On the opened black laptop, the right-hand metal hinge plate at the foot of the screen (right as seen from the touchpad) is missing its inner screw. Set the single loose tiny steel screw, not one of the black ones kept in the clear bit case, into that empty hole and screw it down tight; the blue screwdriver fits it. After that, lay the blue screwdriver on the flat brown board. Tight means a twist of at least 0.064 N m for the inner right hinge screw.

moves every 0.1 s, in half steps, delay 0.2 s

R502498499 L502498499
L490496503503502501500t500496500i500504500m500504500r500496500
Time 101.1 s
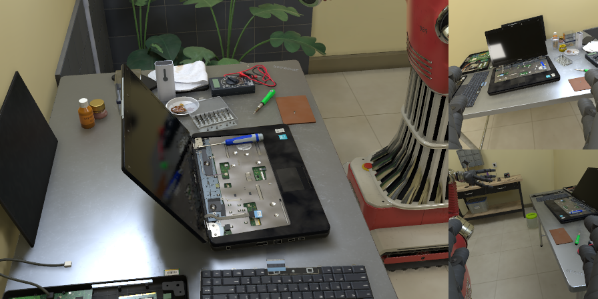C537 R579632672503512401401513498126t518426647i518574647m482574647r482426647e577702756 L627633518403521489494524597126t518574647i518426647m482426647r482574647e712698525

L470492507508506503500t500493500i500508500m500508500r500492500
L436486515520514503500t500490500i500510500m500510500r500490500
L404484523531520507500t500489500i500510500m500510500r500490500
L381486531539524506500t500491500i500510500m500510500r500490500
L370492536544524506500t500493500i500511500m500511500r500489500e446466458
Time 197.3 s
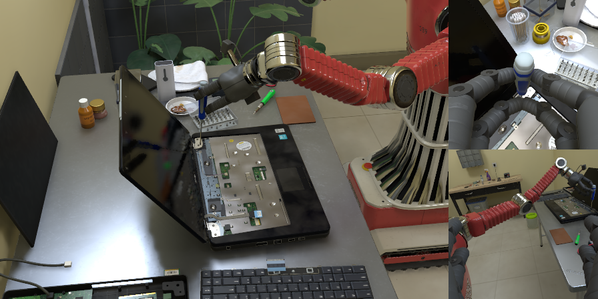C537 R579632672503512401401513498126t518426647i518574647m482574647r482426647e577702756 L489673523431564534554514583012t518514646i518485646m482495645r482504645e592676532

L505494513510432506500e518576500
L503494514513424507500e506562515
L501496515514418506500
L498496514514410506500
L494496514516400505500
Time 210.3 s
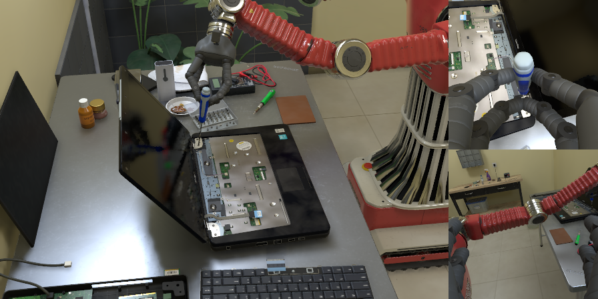C537 R579632672503512401401513498126t518426647i518574647m482574647r482426647e577702756 L487675527474564427403486522012t519514645i518485646m482495645r482504645e573675566

L509502495494554497500i502547464e535566432
L508502494490566494500i502547464e545566422
L509502491488574495500i502547464e551560421
L507502492488576495500i502547464e552548428
L507500492488576495500i502547465
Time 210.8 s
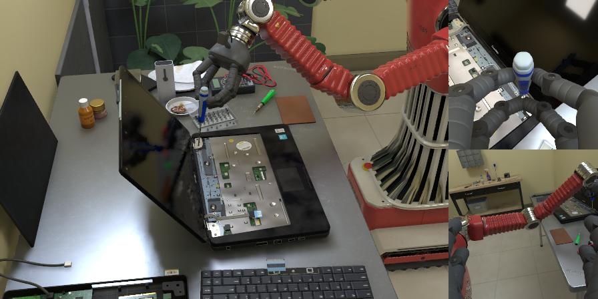C537 R579632672504512401401513498126t518426647i518574647m482574647r482426647e577702756 L488675526441560445428493569012t519514645i518485646m482495645r482504645e583691549

L505500488488578495500i502547465
L503500489488576495500i502547464
L502500490488578495500i502547464
L502498490488576495500i502547464
L499498489488578495500i502547465
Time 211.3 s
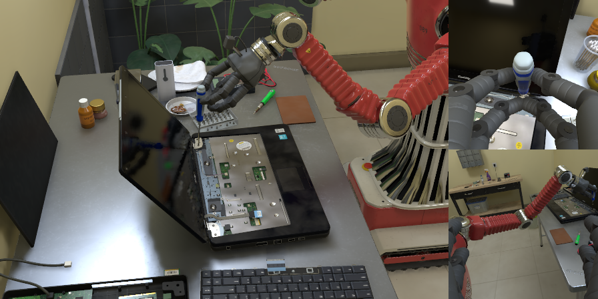C537 R579632672503512401401513498126t518426647i518574647m482574647r482426647e577702756 L488675525421559482481504598012t519514645i518485646m482495645r482504645e594696535

L498498488488578495500t499468481i502547465
L496500488490576494500i502547465
L497500490491570496500i502547464
L496500493492560497500i502547464
L498500492492548497500i502547464
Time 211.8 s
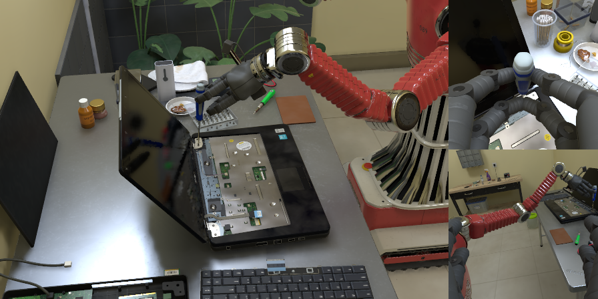C537 R579632672503512401401513498126t518426647i518574647m482574647r482426647e577702756 L488675524428563529546513588012t518514645i518485646m482495645r482504645e593684532

L497500495494534497500i502547464
L500496496496520497500i502547464
L502490499497508499500i502547464
L502488499500498500500i502547464
L503488501500488500500i502547464
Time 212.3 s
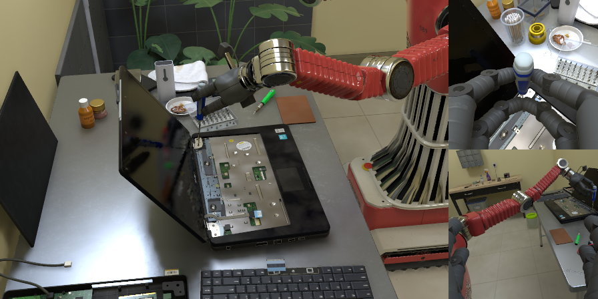C537 R579632672503512401401513498126t518426647i518574647m482574647r482426647e577702756 L488674523439565545568515572012t518514645i518485646m482495645r482504645e589667536

L504490503503474501500i502547464
L505494504505462502500i502547464
L505496506506454503500i502547464
L507496510509442504500t501468481i502547464
L506494511512432505500i502547464e517576502
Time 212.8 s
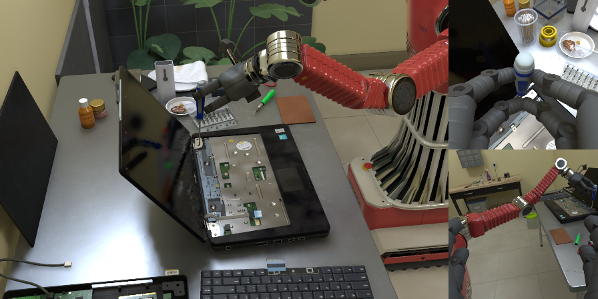C537 R579632672503512401401513498126t518426647i518574647m482574647r482426647e577702756 L488673524427563527544513589012t518514645i518485646m482495645r482504645e592681532

L506494511514422506500i502547464e506566515
L502494512514418506500i502547465
L500496513514410506500i502547465
L497498515516400505500i502547464
L492498515517392507500i502547464
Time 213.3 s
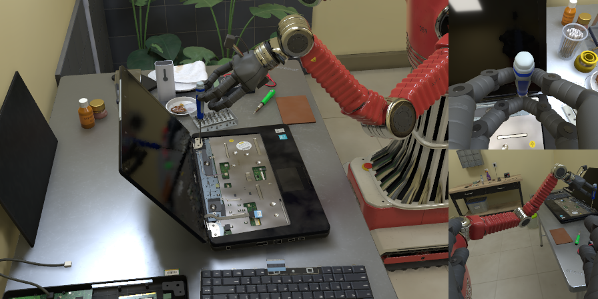C537 R579632672503512401401513498126t518426647i518574647m482574647r482426647e577702756 L488673525421559482480503598012t518514646i518485646m482495645r482504645e593695536

L491496514517392507500i502547464
L492494511514402506500i502547465e436440590
L493496508511414503500i502547465e447426584
L494496505510428502500i502547464e457420577
L494498505508440503500i502547464e466420569
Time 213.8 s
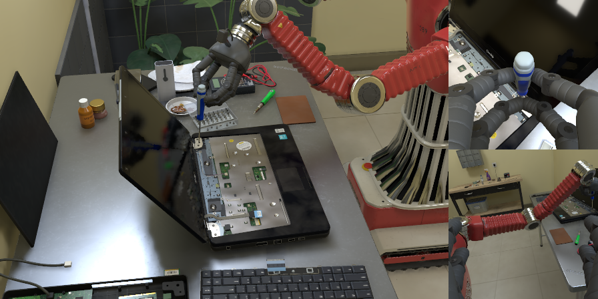C537 R579632672503512401401513498126t518426647i518574647m482574647r482426647e577702756 L487673526461562432410488542012t518514646i518485646m482495645r482504645e578685557

L497498504505456502500i502547464e479430554
L499496503504474503500i502547465
L501496502503488501500i502547465
Li502547464
Li502547464
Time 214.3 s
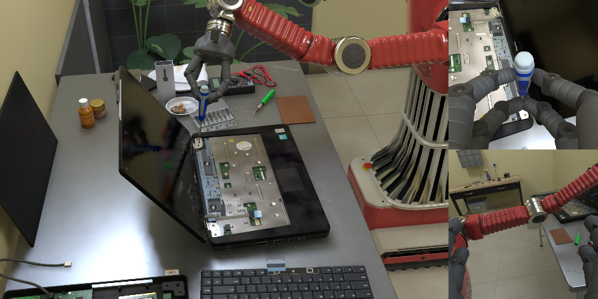C537 R579632672503512401401513498126t518426647i518574647m482574647r482426647e577702756 L486673526480565427402486514012t518514646i518485646m482495645r482504645e572670569

Li502547464
L502496499i502547465
L501498497i502547465
L499498498i502547464
L500500500i502547464
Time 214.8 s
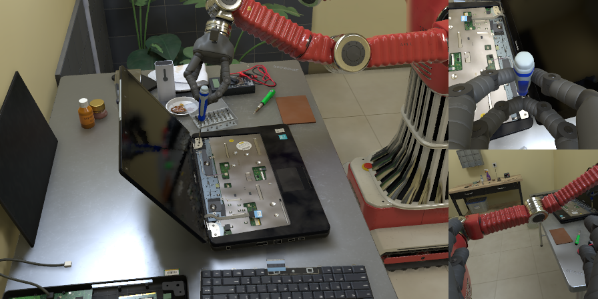C537 R579632672503512401401513498126t518426647i518574647m482574647r482426647e577702756 L486673526480565427402486514012t518514646i518485646m482495645r482504645e572670569

L501502502500504500500i502547464
L504504500497512499500i502547465
L505502497497524499500i502547465
L508502498495536498500i502547464
L510504497492548497500i502547464
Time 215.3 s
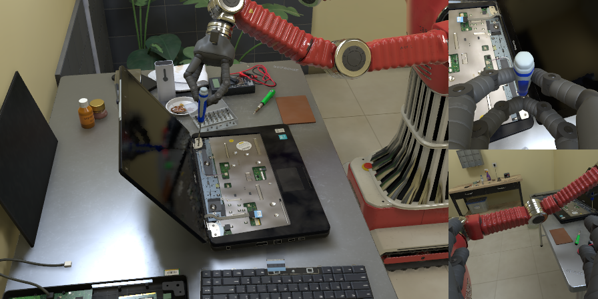C537 R579632672503512401401513498126t518426647i518574647m482574647r482426647e577702756 L486674526474564428404486523012t519514645i518485646m482495645r482504645e573675565

L510504497491562496500i502547464
L511502494490572494500i502547465
L511502494488576495500i502547465e551556426
L510502493488576495500i502547465e552540428
L507500492488576495500t499468481i502547464
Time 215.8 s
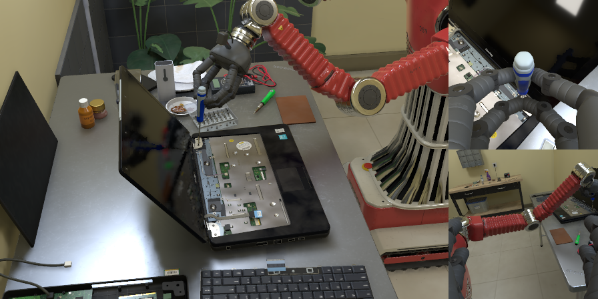C537 R579632672504512401401513498126t518426647i518574647m482574647r482426647e577702756 L487675526437559449434495575012t519514645i518485646m482495645r482504645e583693549

L506500490488578495500i502547464
L504500491489576497500i502547464
L503500489490576494500i502547465
L502500487490576494500i502547465
L501498488488578495500i502547464
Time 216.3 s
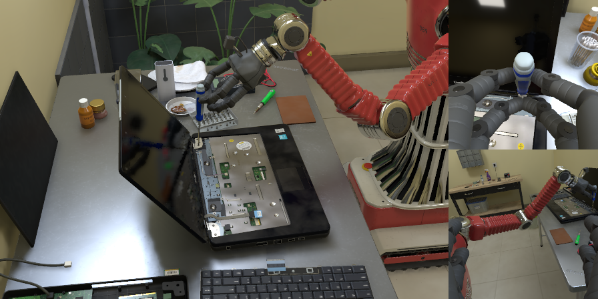C537 R579632672503512401401513498126t518426647i518574647m482574647r482426647e577702756 L488675525420559488489505599012t518514645i518485646m482495645r482504645e594696535

L499500489488576495500i502547464
L499500489488574495500i502547464
L499500489491566496500i502547465
L497500490494552497500i502547464
L497500495494540497500i502547464
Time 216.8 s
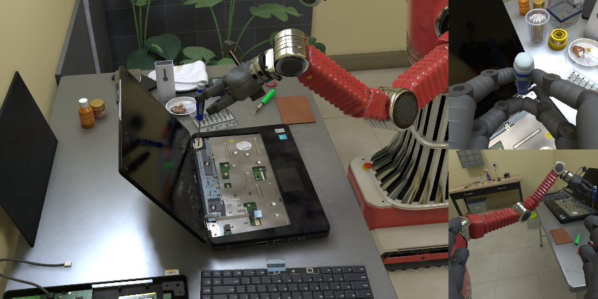C537 R579632672503512401401513498126t518426647i518574647m482574647r482426647e577702756 L488675524431564536555514582012t518514645i518485646m482495645r482504645e592682533

L498498496495526498500i502547464
L501492497497512499500i502547464
L502488499i502547464
L503486501500492500500i501547464
L505488502503480501500i501547464
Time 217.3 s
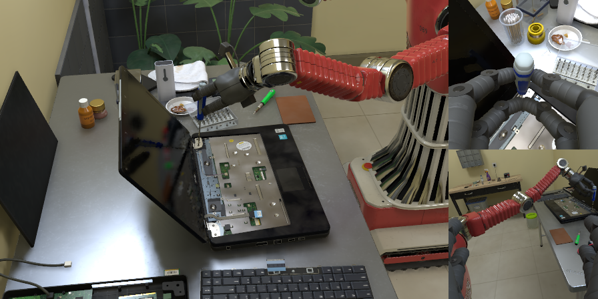C537 R579632672503512401401513498126t518426647i518574647m482574647r482426647e577702756 L488674524439565545568515572012t518514645i518485646m482495645r482504645e589668536

L505494502505466502500t501468481i501547464
L505496504506456503500i501547464
L505494509508444503500i501547464
L506494512512434505500i501547465e515578503
L505496513512426505500i501547465e507570517
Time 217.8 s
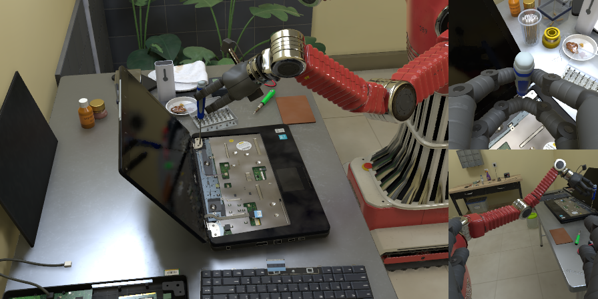C537 R579632672503512401401513498126t518426647i518574647m482574647r482426647e577702756 L488673524427563525542513590012t518514646i518485646m482495645r482504645e593685532

L502496512514416506500i501547464
L498496513516410505500i501547464
L496496513517400507500i501547464
L494496514517390507500i501547465
L491494514517390507500i501547465
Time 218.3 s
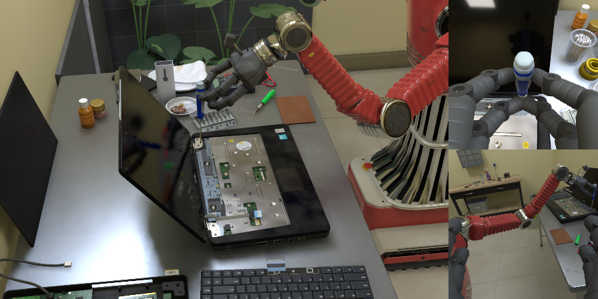C537 R579632672503512401401513498126t518426647i518574647m482574647r482426647e577702756 L488673525426559467459499591012t518514646i518485646m482495645r482504645e590696540

L490494512514398506500i501547464
L492496506513412502500i501547464e448426581
L493496504511426503500i501547464e458420571
L495496503508438503500i501547465e468416564
L496498502505456502500i501547465
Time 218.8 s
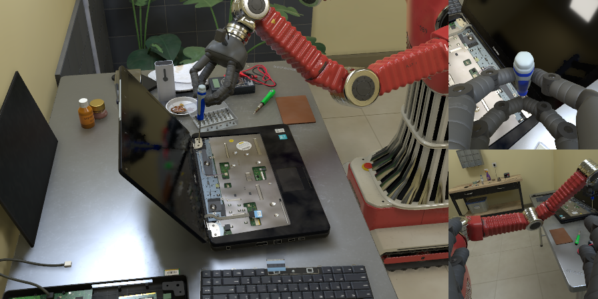C537 R579632672503512401401513498126t518426647i518574647m482574647r482426647e577702756 L486673526467563430407487533012t518514646i518485646m482495645r482504645e576682561

L498498501505470502500i501547464
L498498501503484501500i501547464
L501496502i501547464
Li501547465
Li501547465
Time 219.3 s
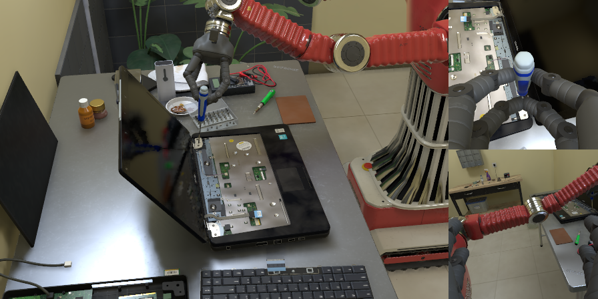C537 R579632672503512401401513498126t518426647i518574647m482574647r482426647e577702756 L486673526480565426402486514012t518514646i518485646m482495645r482504645e572669570

Li501547464
L500500500i501547464
L499504498i501547464
L502504499500508500500i501547465
L504502500497520499500i501547465
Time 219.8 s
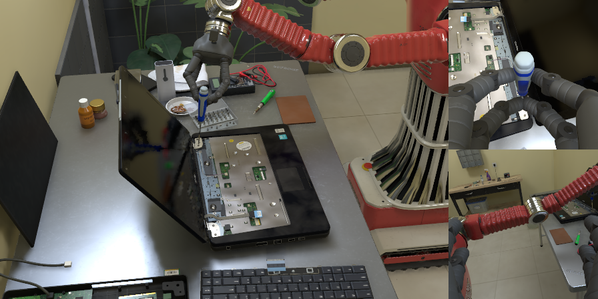C537 R579632672503512401401513498126t518426647i518574647m482574647r482426647e577702756 L486674526480565427402486515012t518514646i518485646m482495645r482504645e572670570

L508502498495534498500i501547465
L509502500492544497500i501547464
L511502499491558496500i501547464
L512502496491570496500i501547465
L511502494488574495500i501547465e549562425
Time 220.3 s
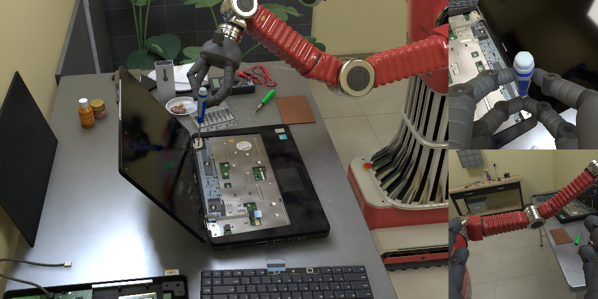C537 R579632672503512401401513498126t518426647i518574647m482574647r482426647e577702756 L487675526454561436415490552012t519514645i518485646m482495645r482504645e577687559

L510502493488576495500i501547465e550546427
L507502492488578495500i501547464e549532434
L507500492488578495500i501547464e546522442
L506500490488578495500i501547465e540508447
L504500491490576494500i501547465e532494454
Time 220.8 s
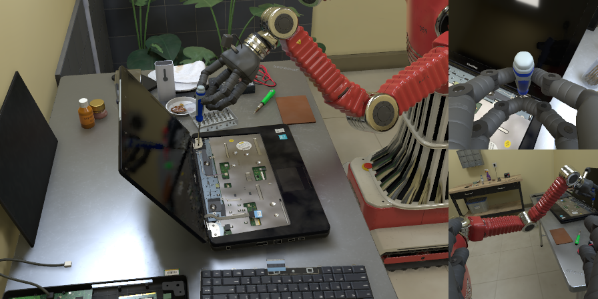C537 R579632672503512401401513498126t518426647i518574647m482574647r482426647e577702756 L488675526424559472466501594012t519514645i518485646m482495645r482504645e589698542

L502500490490576494500i502547465
L500500491489576497500i502547464
L499500489488576495500i502547465
L498500488490576494500i502547465
L497500490491568496500i502547465
